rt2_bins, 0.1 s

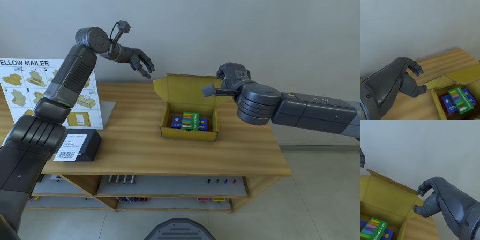R 526 -137 258, 59 14 -79, 80 -14 58, 34, tips 15 22 124, 23 72 125, 6 72 126, -10 40 66, -22 39 59. L 646 125 228, -9 -56 -83, -99 10 4, 34, tips 15 -22 124, 23 -71 125, 6 -71 125, -10 -40 66, -22 -39 60. Base. Head 0 47. Camera 89 0 571, 66 0 -75, 0 -100 0

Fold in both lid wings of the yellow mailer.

0 128 116 126 137 139 132 163 128 128 128 128 128 128 128 128 128 128 128 128 128 128 128 128 128 128 128 128 128 165 128 128 128 128 128 128 128 128 128 128 128 128 128 128 128 128 128 128 128 128
